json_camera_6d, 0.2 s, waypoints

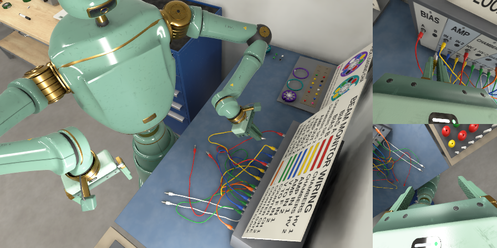R -205 165 630, 11 56 82, -83 51 -23, 110. L 280 45 949, 70 57 42, -37 80 -47, 10. Base. Camera 993, -11 -56 -82
{"right": {"position": [-0.205, 0.165, 0.630], "rotation": [0.549, 0.656, -0.518, -0.828, 0.510, -0.232], "gripper": 0.110}, "left": {"position": [0.280, 0.045, 0.949], "rotation": [0.610, -0.172, -0.773, -0.372, 0.800, -0.471], "gripper": 0.010}, "base": [0.000, 0.000, 0.000]}

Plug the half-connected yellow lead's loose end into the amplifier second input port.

{"right": {"position": [-0.204, 0.165, 0.630], "rotation": [0.549, 0.656, -0.518, -0.828, 0.510, -0.231], "gripper": 0.110}, "left": {"position": [0.270, 0.079, 0.928], "rotation": [0.554, -0.089, -0.828, -0.512, 0.748, -0.423], "gripper": 0.000}, "base": [0.000, 0.000, 0.000]}
